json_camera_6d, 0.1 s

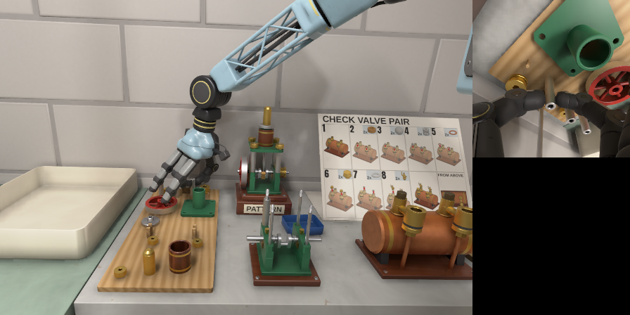R -128 80 832, -23 89 39, -67 14 -73, 12, tips 0 -20 158, 30 111 167, 0 15 160, -30 109 169. Base. Camera 376, 4 -96 -29
{"arm": {"position": [-0.128, 0.080, 0.832], "rotation": [0.705, 0.428, -0.565, -0.670, 0.142, -0.729], "gripper": 0.012, "thumb": [0.000, -0.020, 0.158], "index": [0.030, 0.111, 0.167], "middle": [0.000, 0.015, 0.160], "ring": [-0.030, 0.109, 0.169]}, "base": [0.000, 0.000, 0.000]}

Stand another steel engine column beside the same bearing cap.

{"arm": {"position": [-0.128, 0.080, 0.832], "rotation": [0.706, 0.428, -0.565, -0.670, 0.142, -0.729], "gripper": 0.017, "thumb": [0.000, -0.024, 0.158], "index": [0.030, 0.112, 0.167], "middle": [0.000, 0.018, 0.160], "ring": [-0.030, 0.110, 0.169]}, "base": [0.000, 0.000, 0.000]}
